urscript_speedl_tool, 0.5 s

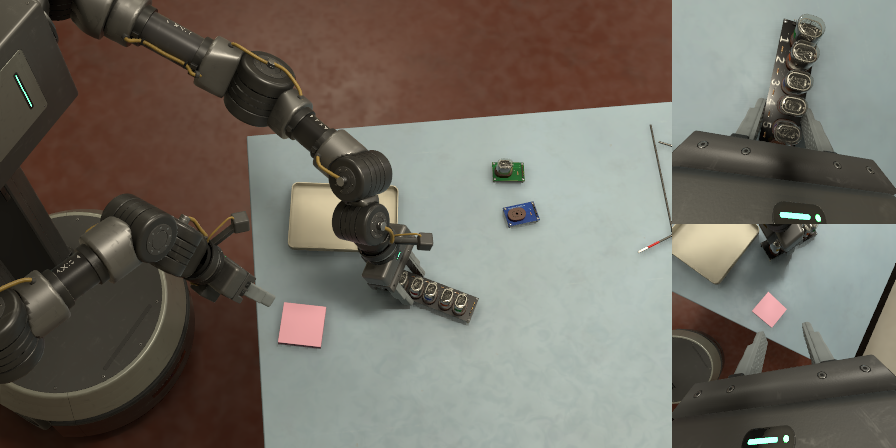R -149 1569 633, 52 86 1, 66 -39 -65, 50. L 112 1766 721, 44 88 -19, -38 0 -92, 49. Camera 1783, -1 90 43, 100 1 0

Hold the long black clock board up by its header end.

speedl(in_tool([0.000, 0.000, 0.000, 0.00, 0.00, 0.00]), a=5) # right
rq_move(138) # right
speedl(in_tool([-0.107, 0.036, -0.061, 0.13, 0.00, -0.24]), a=5) # left
rq_move(164) # left
